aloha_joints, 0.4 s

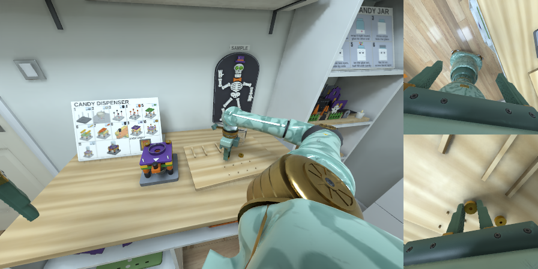R joints 123 112 -114 109 116 -109 32, 293 -579 42, 0 0 -100, 3 -100 0, 25. L joints 140 15 -100 98 160 -105 111, 412 18 285, 0 0 -100, 0 -100 0, 110. Torso joints 264. Base. Head -60 32. Camera 143 -78 480, 43 -73 -53, -86 -51 0
[2.443, 0.265, -1.749, 1.710, 2.801, -1.829, 1.941, 1.00, 2.143, 1.957, -1.981, 1.900, 2.030, -1.905, 0.554, 0.23, 0.264, 0.000, 0.000, 0.000, -1.039, 0.555]

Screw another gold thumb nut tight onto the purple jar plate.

[2.446, 0.264, -1.748, 1.709, 2.804, -1.831, 1.942, 1.00, 2.116, 1.837, -1.820, 1.985, 2.241, -2.091, 0.652, 0.14, 0.263, 0.000, 0.000, 0.000, -1.039, 0.555]
